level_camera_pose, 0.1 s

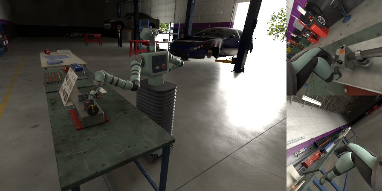R 57 516 2123, -85 5 -52, -53 -9 84, 81, tips 13 -10 103, 18 89 104, 3 90 105. L -354 501 1064, 0 100 0, 32 0 95, 5, tips 14 -27 90, 15 -52 92, 6 -37 62. Base. Camera 666, 1 38 92, 100 -2 0
R514629781415505448447491584081t500500500i500500500m500500500 L411625516500600500532500595005t500500500i500500500m500500500 B500500500

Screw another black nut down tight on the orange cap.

Lt501501500
